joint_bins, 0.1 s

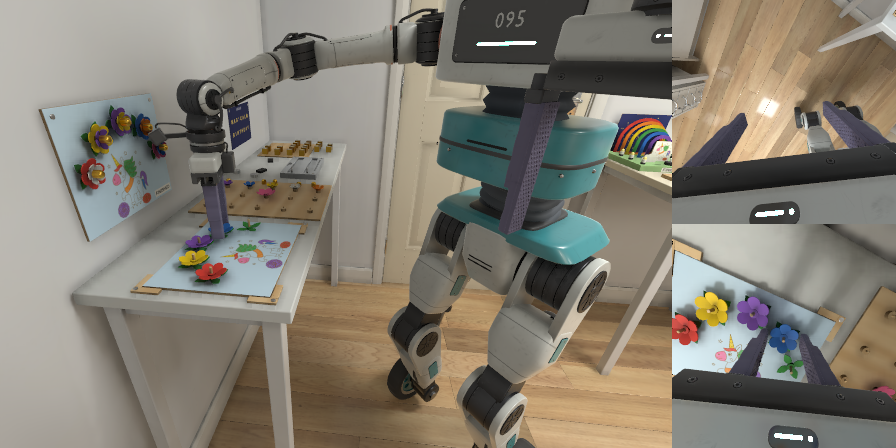R joints 80 42 -95 71 -93 77 -127, 555 -306 27, 0 0 -100, -40 -92 0, 53. L joints -35 128 38 119 116 -73 48, 385 275 217, 0 0 -100, 0 -100 0, 128. Torso joints 372. Base. Camera 686 353 352, -49 -75 -45, -84 54 2

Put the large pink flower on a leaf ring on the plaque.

129 128 128 129 128 129 128 106 128 128 128 128 128 128 128 255 128 128 128 128
